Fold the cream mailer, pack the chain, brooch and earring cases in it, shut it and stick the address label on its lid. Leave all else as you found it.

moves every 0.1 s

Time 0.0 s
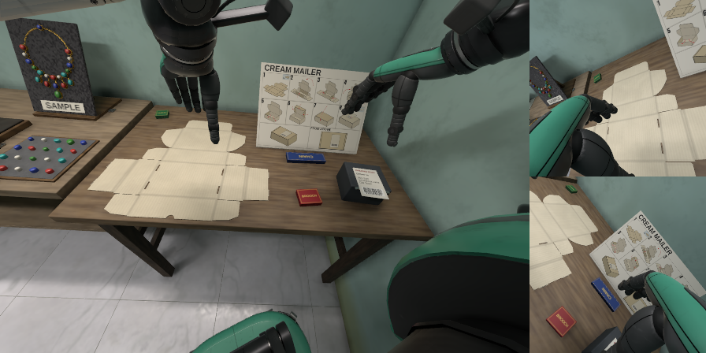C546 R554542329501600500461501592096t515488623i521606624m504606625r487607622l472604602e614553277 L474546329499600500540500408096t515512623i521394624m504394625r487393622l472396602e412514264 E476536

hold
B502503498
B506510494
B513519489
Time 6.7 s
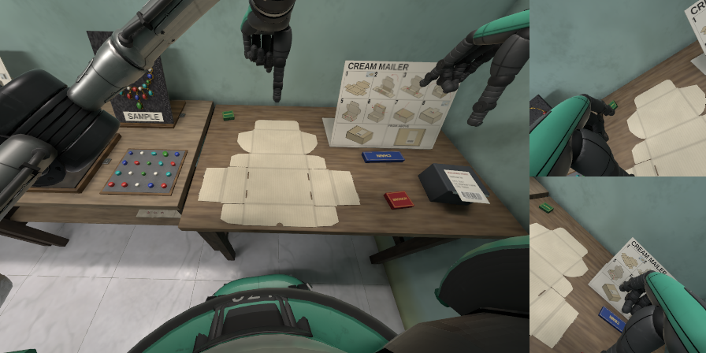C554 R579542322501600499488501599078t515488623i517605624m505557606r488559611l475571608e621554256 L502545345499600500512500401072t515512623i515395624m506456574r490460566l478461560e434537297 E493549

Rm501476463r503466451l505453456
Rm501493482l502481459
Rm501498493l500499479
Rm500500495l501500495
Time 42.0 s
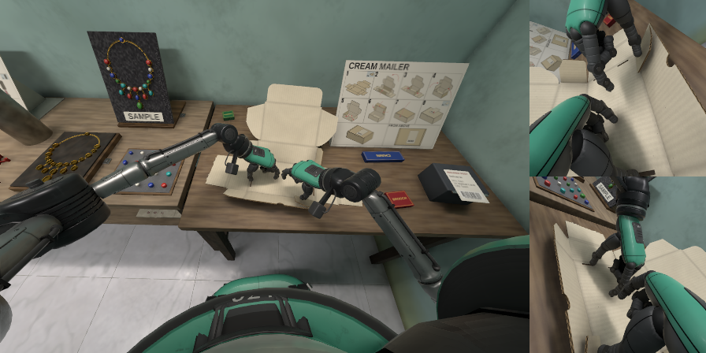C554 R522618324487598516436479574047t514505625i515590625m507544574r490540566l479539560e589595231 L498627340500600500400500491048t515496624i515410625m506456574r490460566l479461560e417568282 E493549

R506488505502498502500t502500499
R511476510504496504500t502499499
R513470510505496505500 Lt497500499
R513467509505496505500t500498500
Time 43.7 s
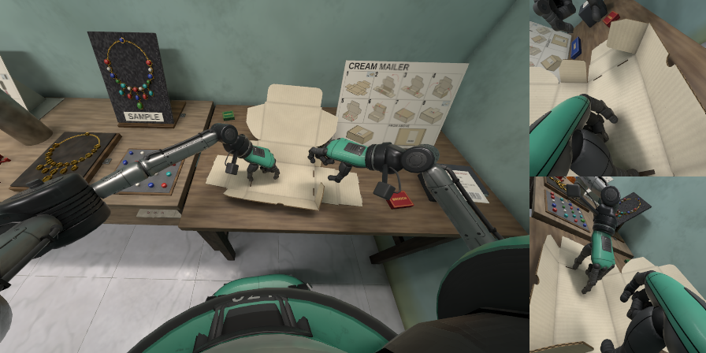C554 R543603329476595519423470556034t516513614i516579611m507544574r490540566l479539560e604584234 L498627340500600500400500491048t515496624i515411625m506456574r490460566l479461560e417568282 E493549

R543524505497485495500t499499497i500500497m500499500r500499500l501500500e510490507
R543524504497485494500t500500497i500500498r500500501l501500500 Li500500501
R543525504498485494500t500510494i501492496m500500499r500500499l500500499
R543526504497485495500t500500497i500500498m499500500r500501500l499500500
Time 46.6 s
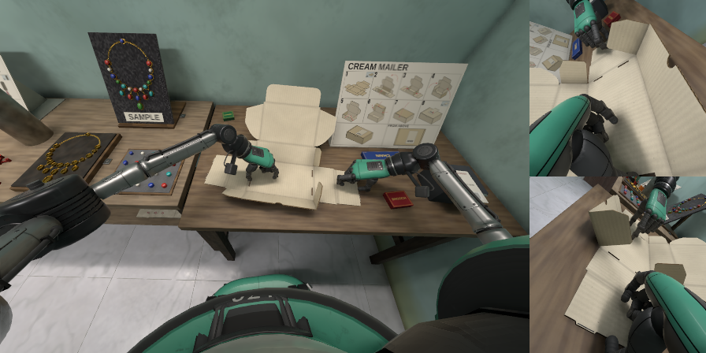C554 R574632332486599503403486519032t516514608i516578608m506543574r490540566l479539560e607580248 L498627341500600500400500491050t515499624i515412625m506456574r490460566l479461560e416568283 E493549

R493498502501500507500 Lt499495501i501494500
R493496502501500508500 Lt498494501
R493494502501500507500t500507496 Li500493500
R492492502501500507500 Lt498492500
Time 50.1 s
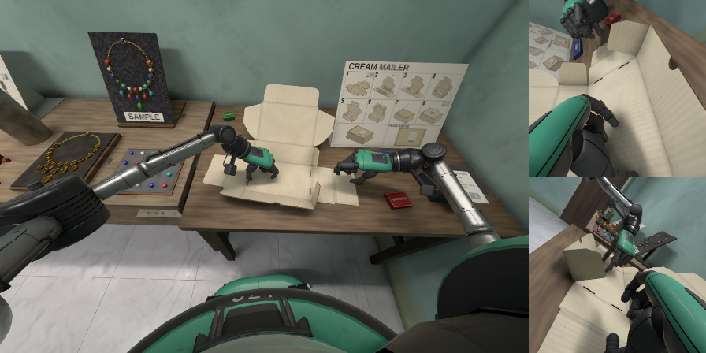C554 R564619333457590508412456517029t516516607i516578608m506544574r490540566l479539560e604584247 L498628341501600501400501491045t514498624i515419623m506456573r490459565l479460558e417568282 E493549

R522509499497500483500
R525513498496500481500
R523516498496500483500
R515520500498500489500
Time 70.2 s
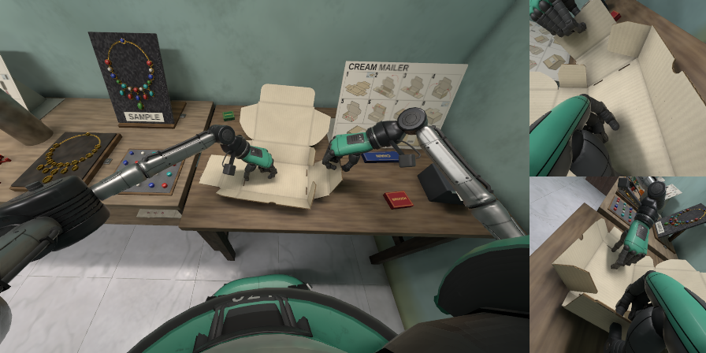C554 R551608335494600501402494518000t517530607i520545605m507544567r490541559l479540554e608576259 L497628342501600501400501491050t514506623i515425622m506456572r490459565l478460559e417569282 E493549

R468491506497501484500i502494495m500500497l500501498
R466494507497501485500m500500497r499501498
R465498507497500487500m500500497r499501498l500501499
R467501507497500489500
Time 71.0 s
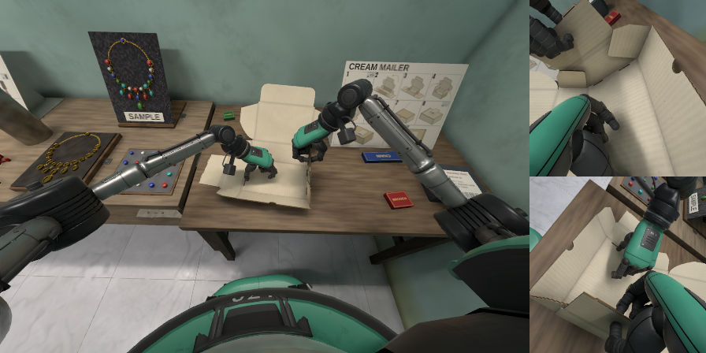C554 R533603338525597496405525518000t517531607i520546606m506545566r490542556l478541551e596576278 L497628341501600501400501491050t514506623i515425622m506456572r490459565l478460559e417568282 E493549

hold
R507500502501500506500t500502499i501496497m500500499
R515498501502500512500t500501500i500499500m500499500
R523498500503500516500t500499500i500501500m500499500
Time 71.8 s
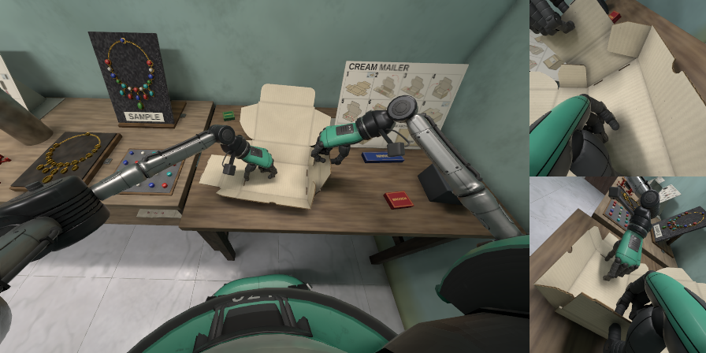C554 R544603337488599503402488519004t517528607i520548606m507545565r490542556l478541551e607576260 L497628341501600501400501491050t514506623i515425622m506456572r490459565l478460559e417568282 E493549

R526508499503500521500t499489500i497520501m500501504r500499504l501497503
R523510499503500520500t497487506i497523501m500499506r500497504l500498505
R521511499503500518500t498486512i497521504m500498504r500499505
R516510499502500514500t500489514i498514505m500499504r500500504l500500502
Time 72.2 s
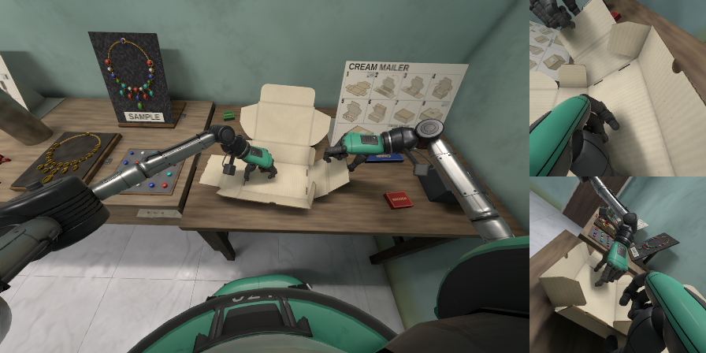C554 R553606336460591508410459517032t514512614i516575609m507544571r490540562l478539556e606581250 L497628341501600501400501491050t514506623i515425622m506456572r490459565l478460559e417568282 E493549

R512506500501500510500t501495507r500501503l501500502
R511488500501499505500t499499500m500500502r500500502
R510471500500499501500t499502496r500500502l501500502
R501468503499500495500t499503494
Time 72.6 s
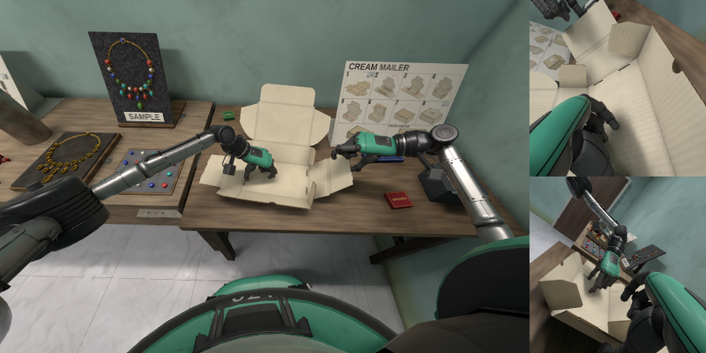C554 R557600335452587510415451516040t514507619i515581612m507544574r490540565l479539559e606582249 L497628341501600501400501491050t514506623i515425622m506456572r490459565l478460559e417568282 E493549

R487477506497501490500t501504493 L503513497
R470495510496502485500 L502499498
R457513513495502482500 L501482499500500500500
R455527512496502482500 L498467502500495500500t501496501e487486502
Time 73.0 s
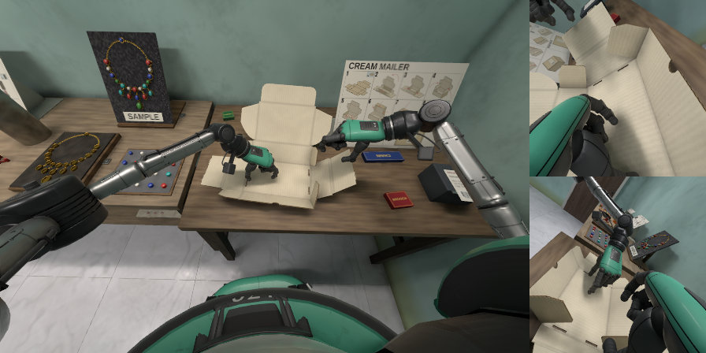C554 R546598337471595505407470520036t515511612i515582612m507544574r490540566l479539559e607577256 L497625340501600500400501491048t515498624i515413624m506456573r490459565l478460559e415567281 E493549

R459535508497502485500t500500499 L493462502500490499500t500499500i500497501m500500502r500501501l500500501e482483501
R462540505498502487500 L489470500498484499500t500499500
R464542505499502489500 L487478500497479498500
R470543505499501490500 L486484500497477498500r500500501
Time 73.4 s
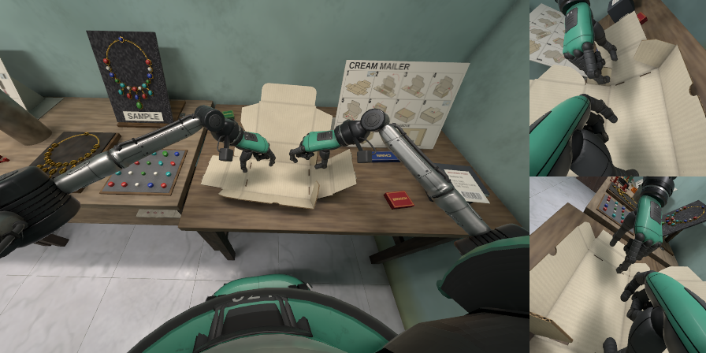C554 R533611340489599502403489523036t515512612i515582612m507544574r490540566l479539559e600580266 L494612341502600499404502473048t515497624i515410624m506456574r490460566l478460559e407562280 E493549

R476542504499501492500 L486487500497476498500
R486537502 L486487500497476498500
R495532500 L487487499497477498500
R499525499500500500500 L487486499497477498500
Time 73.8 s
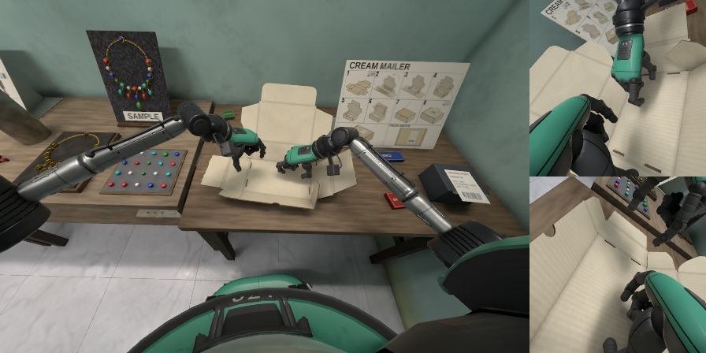C554 R525629341498600500403498524036t515512611i515582612m507544574r490540566l479539559e593584268 L487605341506600496422503438048t515496624i515410624m506456574r490460566l478460560e400560275 E493549

R500517500 L487486499497476498500
R500514499 L486487500497476499500
L486488501497477499500
Rt500499503i500500501 L487488502497477498500
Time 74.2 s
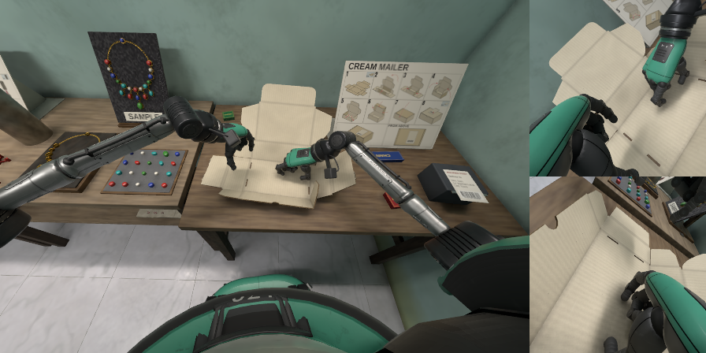C554 R525631343498600501403498524036t515512610i515582612m507544574r490540566l479539559e593585269 L482599341510599496448502414048t515496624i515410625m506456574r490460566l478460560e395559273 E493549

Rt499499503 L487489502497478498500e495495497
L492493502497486499500
Rt499499504
Ri500500502
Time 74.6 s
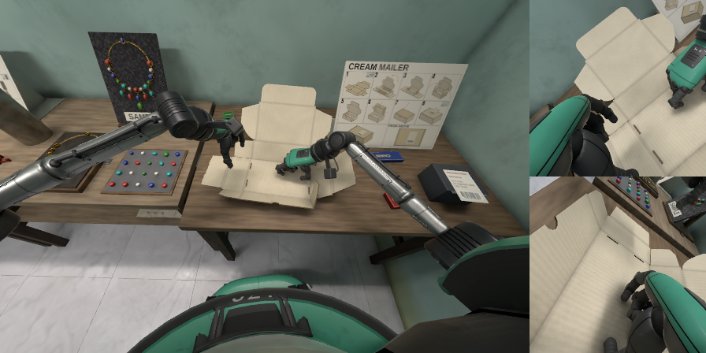C554 R525631343499600501403499524036t515512610i515581612m507544574r490540566l479539559e593585269 L478596341513599496468500405048t515496624i515410624m506456574r490460566l478460560e394558272 E493549

hold
Rt499500504
Ri500502501
R501512499 L498508511499496498500
R501510499 L494522526496489495500
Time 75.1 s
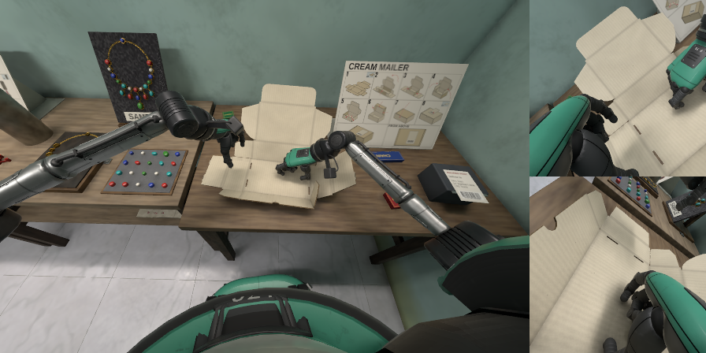C554 R525631343499600501403499524036t515512611i515581613m507544574r490540566l479539559e593585269 L478597342514599496470500405048t515496624i515410625m506456574r490460566l478460560e394558272 E493549

R506508497499498501500t499500503 L491532537494484492500
R516508494499497501500 L490535540494482491500
R525508492499496501500 L490535539494482492500
R529508490499495500500i500499500 L490535537494482492500
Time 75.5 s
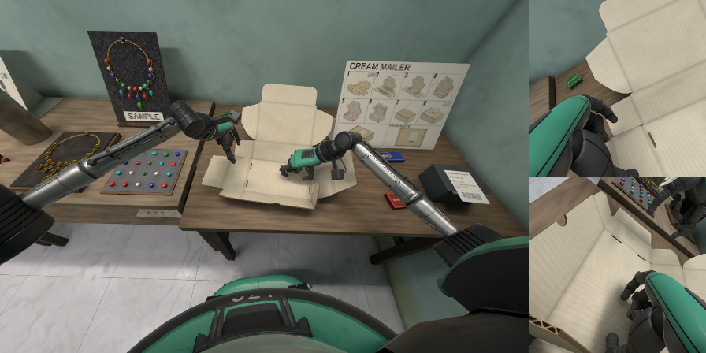C554 R530631340499600501402498521030t514519612i515584613m507544574r490540566l479539559e597583266 L474611357528596491493493400048t515496624i515410625m506456574r490460566l478460560e402564274 E493549

R523510492499496500500t500491502 L493526529496485493500
R511513496t501491502i500499500 L497514515
R502513498t501490501 L499504505
R501513498t502489502
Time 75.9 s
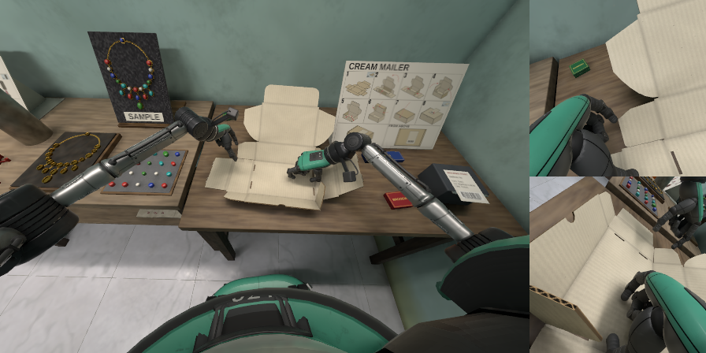C554 R535631339499600501402498518031t513517611i515582612m507544574r490540566l479539559e599582264 L472618365535593492506489401048t515496624i515410625m506456574r490460566l478460560e406567276 E493549

Rt502489502i500499501
Rt502489502
Rt503489502
Rt503489502
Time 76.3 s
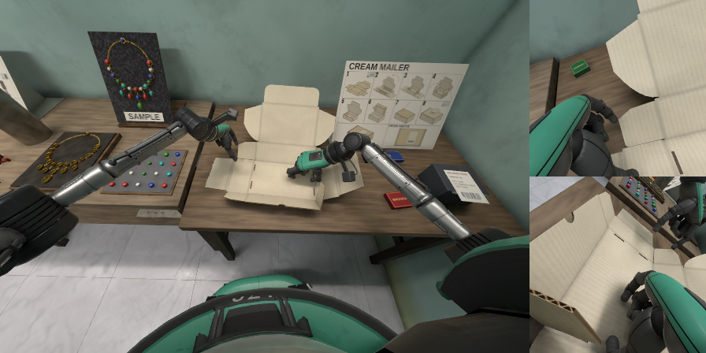C554 R534631339498600501402498518032t514515610i515581612m507544574r490540566l479539559e599582265 L472618365535593492506490401048t515496624i515410625m506456574r490460566l478460560e406567276 E493549

Ri500501502
Rt503490502i500502502 L500506504499501500500
Rt503490501 L499515511499503500500
L505514510499503500500
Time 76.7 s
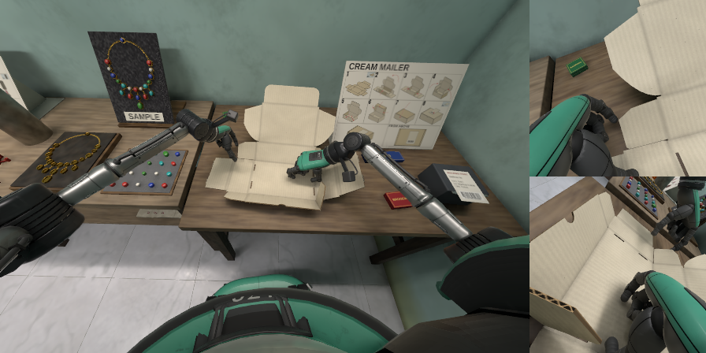C554 R534631339498600502402498517035t514512610i515581612m507544574r490540566l479539559e599582265 L472621367535593490503488401048t515496624i515410625m506456574r490460566l478460560e408568277 E493549

Rt503491501i500502502 L515504501e506499505
Ri500503502 L516493489501503499500
Rt503493501 L504485481504508495500
Rt502493501 L495485477505514491500
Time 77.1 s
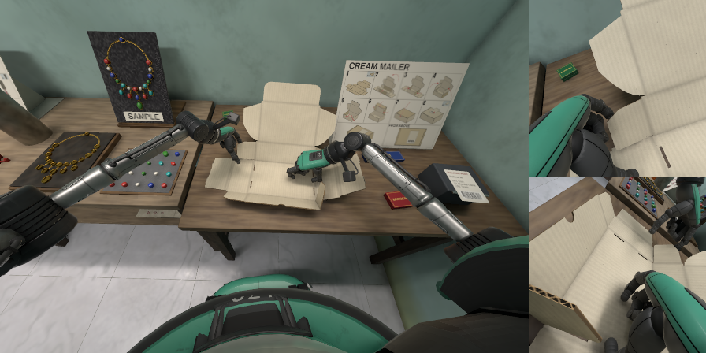C554 R534631339498600501402497517036t515512609i515581612m507544574r490540566l479539559e598582264 L476619363537593490497491400048t515496624i515409624m506456574r490460566l478460560e405567276 E493549

L495487475505518489500i500501501
Rt502493501i500503503 L499490477505520488500
Rt501493501 L505493482505521486500
L512496488503517486500
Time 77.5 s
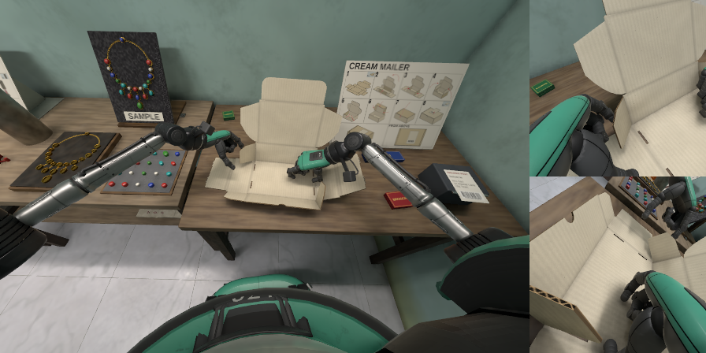C554 R534631339497600501402497518038t515510609i515581612m507544574r490540566l479539559e599582264 L477614352550585484465503406048t515496624i514410625m506456574r490460566l478460560e397568268 E493549

L521498492499511486500
Ri499503503 L528500496498506490500i501501500
Ri499504503 L532504501501502498500
L532508505503500505500
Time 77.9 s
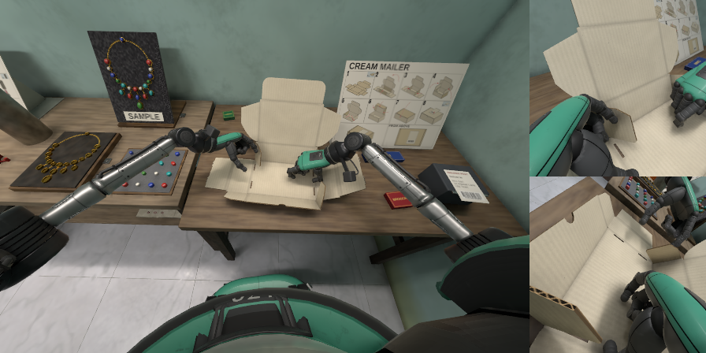C554 R534631339497600501402497518038t515509609i515581612m507544574r490540566l479539559e599582264 L489614350557580480458507409047t515496624i515411625m506456574r490460566l478460560e402572269 E493549

Rt501494501 L529512510503500508500i501500500
L524515513503500508500i501499500
L518516513503499506500e519499514
Ri500504503 L511512511502499504500e513498510
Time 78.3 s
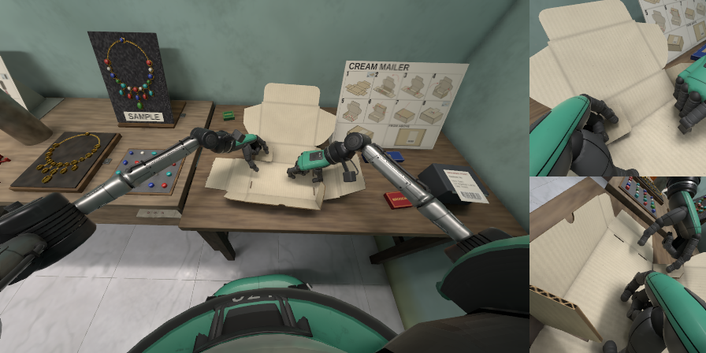C554 R534631339497600501402497517039t515508609i515581613m507544574r490540566l479539559e599583264 L497620355549586484458507409047t515496624i516411625m506456574r490460566l478460560e411572275 E493549

L505507506
Ri500505503 L498496500500500499500i500498499
L491480494499500497500
Rt500495501 L486468490497500496500
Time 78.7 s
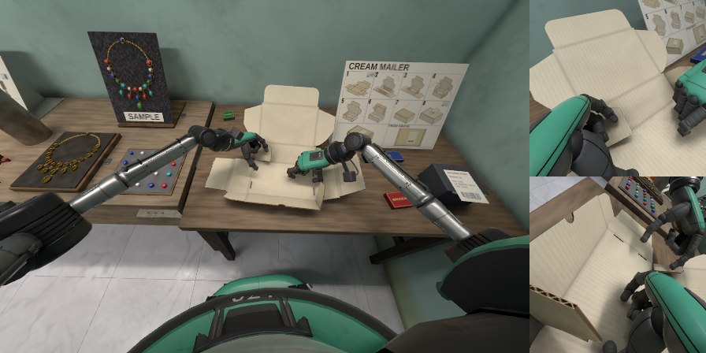C554 R534631339497600501402497518039t515508609i515581613m507544574r490540566l479539559e599582264 L496617355550585484459507409048t515496624i516410625m506456574r490460566l478460560e409571275 E493549

L485462490497500495500i499498500
L484464488500503496500i499500501
L483471482506507498500
Ri500505502 L483483475512511501500i500501500
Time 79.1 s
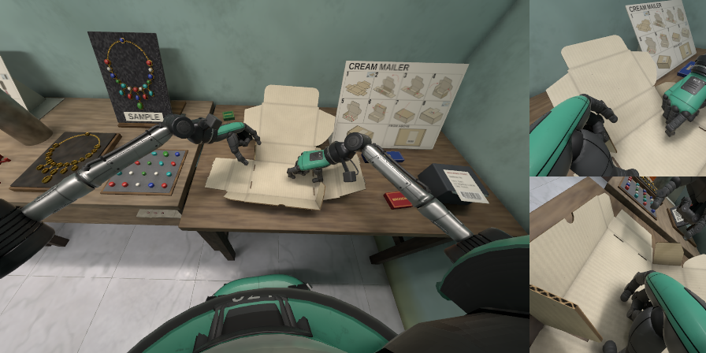C554 R534631339497600501402497518039t515508609i515581613m507544574r490540566l479539559e599582264 L488601347553584485453513413048t515496624i515410625m506456574r490460566l478460560e399568270 E493549

L485497470517514503500
L487506468520515504500
L487509467520515505500e477496471
L487509466520515505500
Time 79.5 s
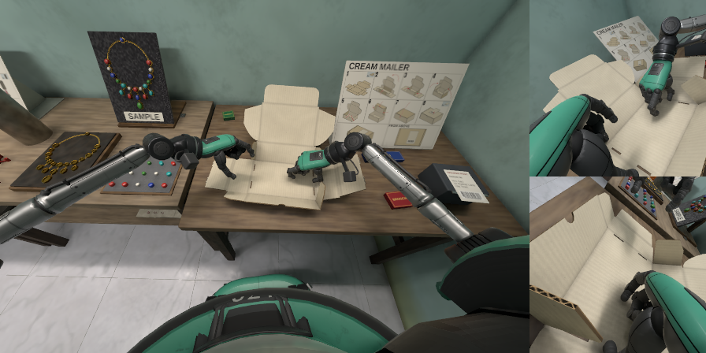C554 R534631339497600501402497518039t515508609i515582612m507544574r490540566l479539559e599582264 L482603333545590500435532432048t515496624i515410625m506456574r490460566l478460560e389566258 E493549

Rt499494501 L487509466520515505500
Ri500505503 L488512468519515505500
L490519470518514505500
L497527478513510504500
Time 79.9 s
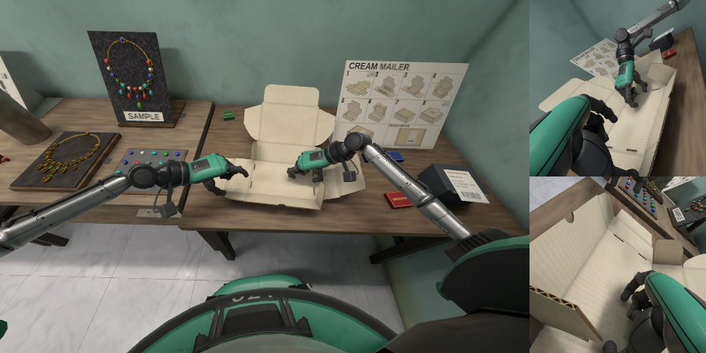C554 R534631339497600501402497518039t515508609i515582613m507544574r490540566l479539559e599582264 L477609320540590517420543458048t515496624i515410625m506456574r490460566l478460560e382564245 E493549

L506535489506505502500
L509529502
L506509513
L504491520
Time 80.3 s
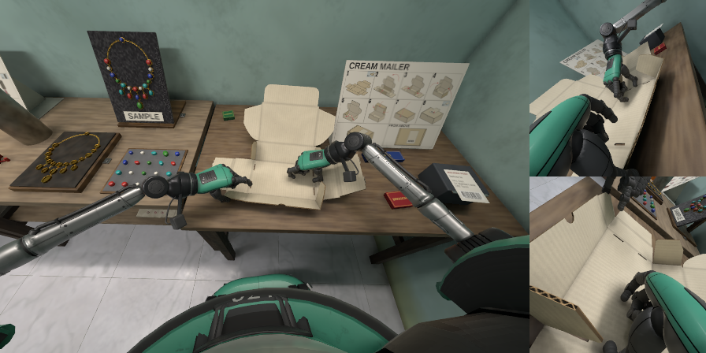C554 R534631339497600501402497518039t515508609i515582613m507544574r490540566l479539559e599582264 L479618320540590518419544461048t515496624i515410625m506456574r490460566l478460560e384569244 E493549

Ri500506502 L505481524
L510479524
L517480522e510499523
L524484516e511499523
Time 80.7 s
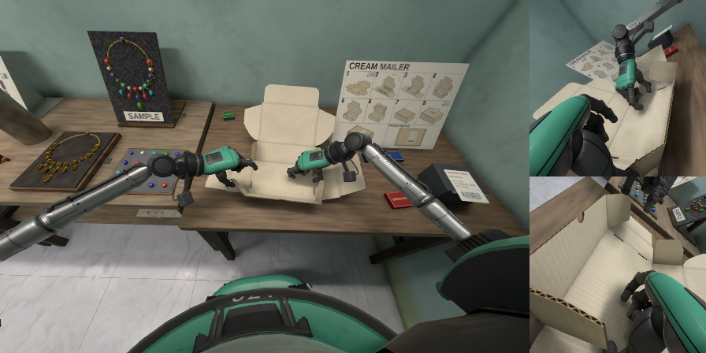C554 R534631339497600501402497518039t515508609i515582612m507544574r490540566l479539559e599582264 L484609330540590518419543461050t515498624i515410625m506456574r490460566l478460560e388569253 E493549

Ri500506503 L529487509
L533495502499499503500t500498500
L534503497497497507500
L532511495495494510500t501497500
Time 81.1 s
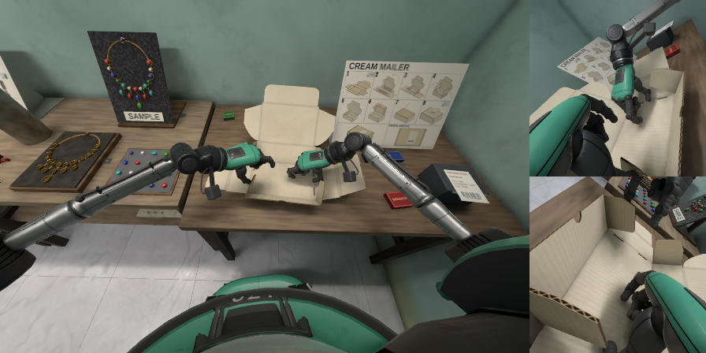C554 R534631339497600501402497518039t515508609i515582612m507544574r490540566l479539559e599582264 L496608331535592517418539458049t514497624i515410625m506456574r490460566l478460560e394571262 E493549

L528518492493492511500
L522521491494493510500
L515521489495494508500
L509516491497496505500
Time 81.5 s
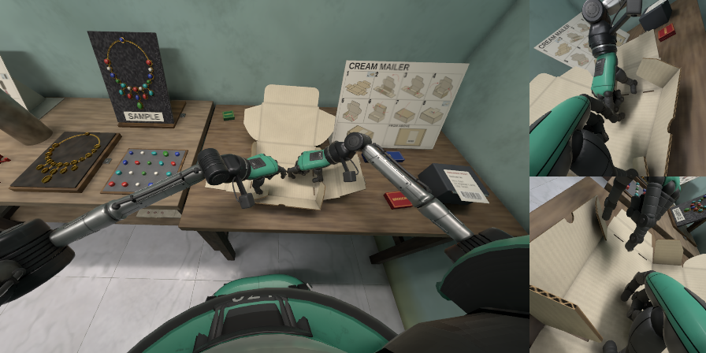C554 R534631339497600501402497518039t515508609i515582613m507544574r490540566l479539559e599582264 L505616326519598511418522447047t514496624i515410625m506456574r490460566l478460560e403577266 E493549

L504508496
L499496503501501499500
Rt499494502 L493482508502503497500
L490471512503503495500t501501500
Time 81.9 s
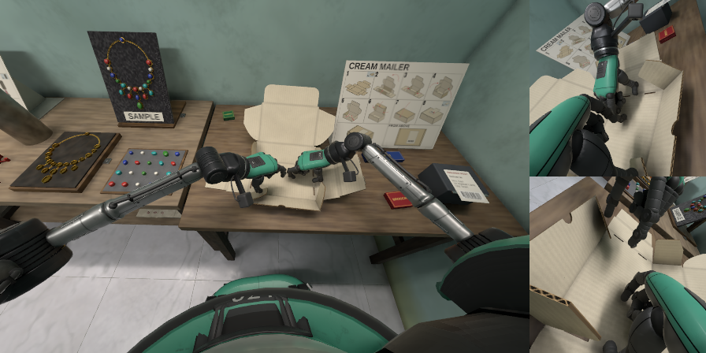C554 R534631339497600501402497518039t515509610i515582613m507544574r490540566l479539559e599582264 L504612327521597513418525449047t515495624i515410625m506456574r490460566l478460560e403576266 E493549

L489467511503504494500
L489465510503504494500
L489463509503504494500t500501500
L492470506502503495500
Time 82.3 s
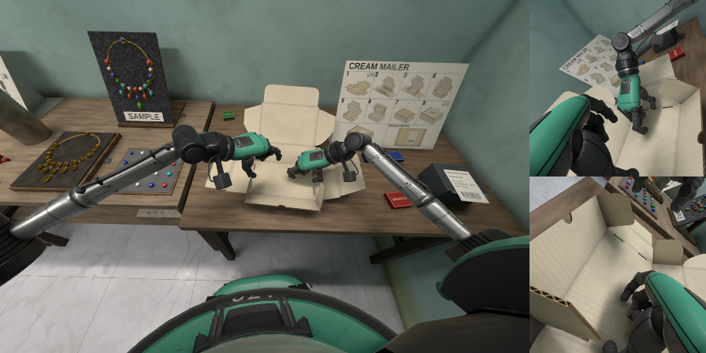C554 R534631339498600501402497518039t515509610i515582613m507544574r490540566l479539559e599582264 L499596330530594516418534455048t516496624i515410625m506456574r490460566l478460560e397570266 E493549

L496486503
hold
L501501502500500500500
hold
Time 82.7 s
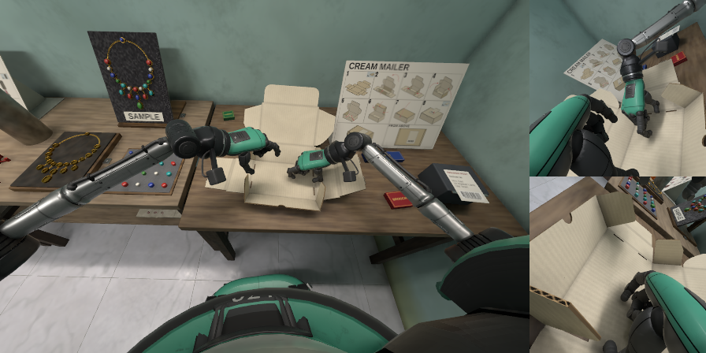C554 R534631339498600501402497518039t515509610i515582613m507544574r490540566l479539559e599582264 L499594331531594516418535456048t515496624i515410625m506456574r490460566l478460560e396568266 E493549

hold
Ri501506502
R502514498 L492507505499503502500t500497497i500506492
R501514498 L476517512499509504500t500492490i501512483
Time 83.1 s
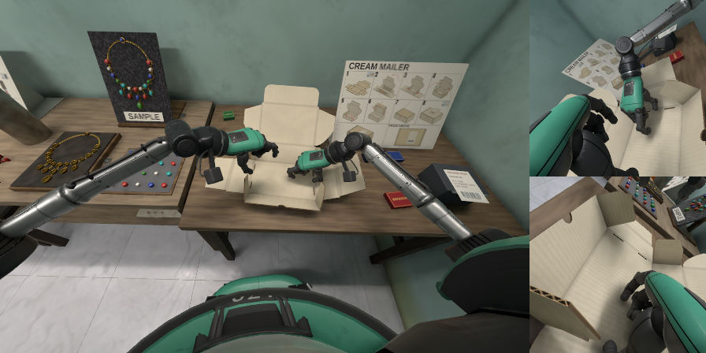C554 R534631340498600501402497518039t515509610i515582613m507544574r490540566l479539559e599582265 L496596332530594515415534458042t516493622i515416620m506456574r490460566l478460560e395568266 E493549

R500515498 L463523518499513505500t501489486i501509488
Ri500506502 L459526519499514505500t500490496i500505500m500500499r500500499l501500499
R500515498 L460526519499515505500t499501497i500500497m500500499r501500500l501501500
R499516498 L460526518499515505500t500500495i500500496m500501500r501500500
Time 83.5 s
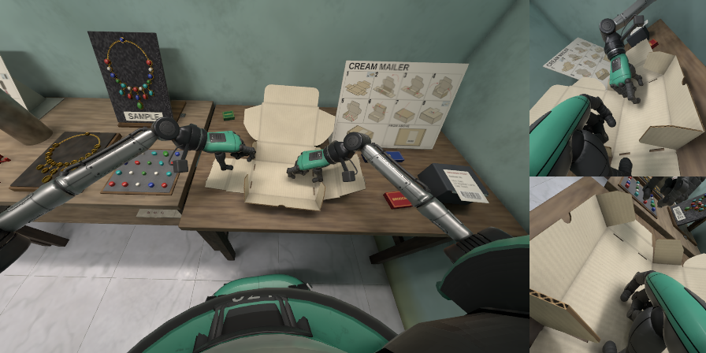C554 R534631340498600501402498518040t515508610i515581612m507544574r490540566l479539559e599582265 L479607339526596508406527477031t516485613i516423610m506456574r490460566l479461559e394566265 E493549

L461526518499515506500t500491495i501507497m500500499r500500499l500500499
R499517498 L460527518499515506500t500500497i500500498m500500501r499500500l500499500
R499517498t499495502i500508503 L460526519499515506500t499499501i500502499m500499500
R499517498 L461527519499515506500t500504498i499496499m500500501l500500501
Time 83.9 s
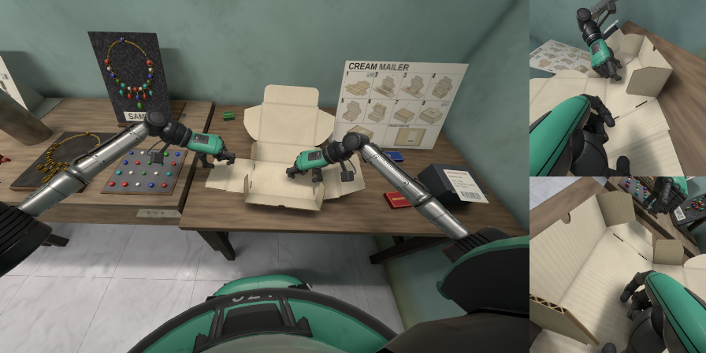C554 R533631340498600502402498518041t515506609i515580612m507544574r490540566l479539559e598583265 L463616344521598502402521496027t515482609i516425608m506456574r490460566l479460559e399567270 E493549

R499518498i500510503 L469529515499512506500i500497500
L481530510499507504500
Ri499512503 L492528505499503502500
Ri499512503 L498521503
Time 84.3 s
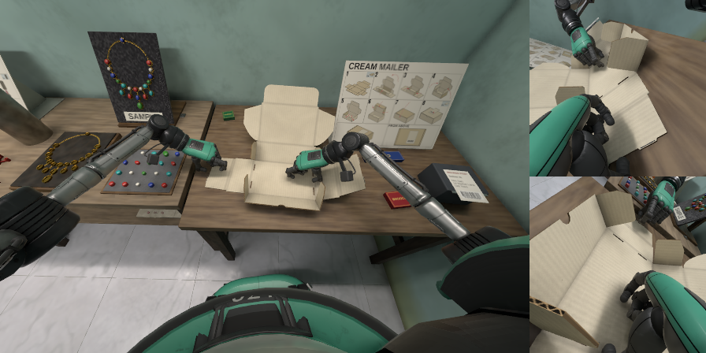C554 R533631340498600502402498518041t515505609i516579612m507544574r490540566l479539559e598583265 L454629348516599498402516508030t516484607i516422608m506457574r490460566l479461560e406568276 E493549

Rt498497502i499513503 L500513502500500501500
hold
Ri499513503
Ri499513503
Ri499513503
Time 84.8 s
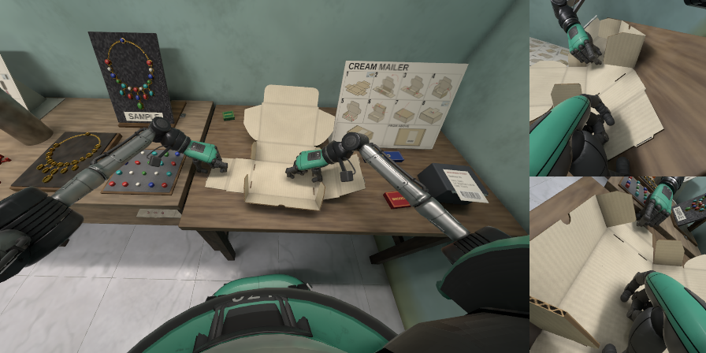C554 R533631340498600502402498518042t514505609i515580612m507544574r490540566l479539559e598583266 L454630348516599499402516508030t516484607i516422608m506457574r490460566l479461560e407569276 E493549

Ri499514503 L502503502e499497501
L505503502
L509503501
L511503501
